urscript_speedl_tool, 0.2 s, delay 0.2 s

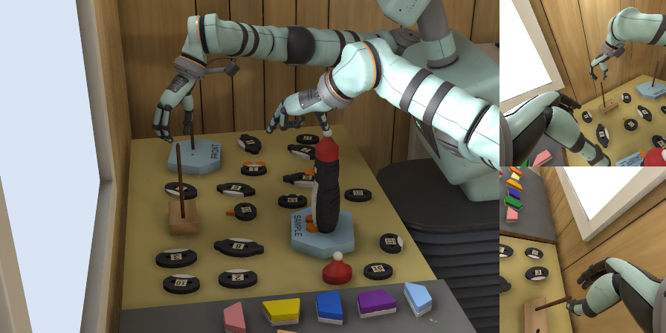R -158 578 1295, 0 100 3, -72 2 -70, 30, tips 13 18 105, 18 61 105, 3 60 105. L 72 514 1163, -3 87 50, 100 0 7, 61, tips 13 11 103, 13 -89 104, 5 -36 63. Base. Camera 805, -1 45 89, 100 2 0

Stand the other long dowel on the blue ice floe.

speedl(in_tool([-0.008, -0.009, 0.047, -0.02, 0.01, 0.00]), a=5) # right
rq_move(160) # right
set_thumb([0.000, 0.000, 0.000]) # right
set_index([0.000, 0.000, 0.000]) # right
set_middle([0.000, 0.000, 0.000]) # right
speedl(in_tool([0.000, 0.000, 0.000, 0.00, 0.00, 0.00]), a=5) # left
rq_move(62) # left
set_thumb([0.000, 0.000, 0.000]) # left
set_index([0.000, 0.000, 0.000]) # left
set_middle([0.000, 0.000, 0.000]) # left
set_base([0.000, 0.000, 0.00])
